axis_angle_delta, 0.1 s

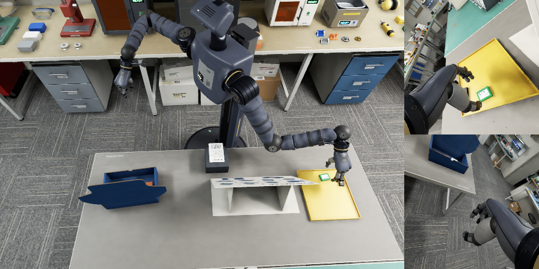R 447 -281 183, 0 0 -100, 87 50 0, 25, tips 15 19 124, 15 75 126, 6 44 74, -10 40 66, -21 39 60. L -153 690 79, 0 0 -100, -43 -90 0, 61, tips 15 -9 124, 24 -85 125, 6 -85 125, -10 -40 66, -22 -39 60. Base. Camera 668 736 1186, -32 -45 -83, -81 58 0

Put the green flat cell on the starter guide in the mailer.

right position: 0.0 0.0 0.0; gripper: 2.5; thumb: 0.0 0.0 0.0; middle: 0.0 0.1 -0.1; ring: 0.0 0.0 0.0; little: -0.1 0.0 -0.1
left position: -0.1 -0.1 -1.0; rotation: -0.45 -0.89 0.00 3.2; gripper: 5.5; thumb: 0.0 -0.5 0.0; index: 0.0 0.6 0.0; middle: 0.0 0.5 0.0; ring: 0.0 0.0 0.0; little: 0.1 0.0 -0.1
base: 0.0 0.0 0.0
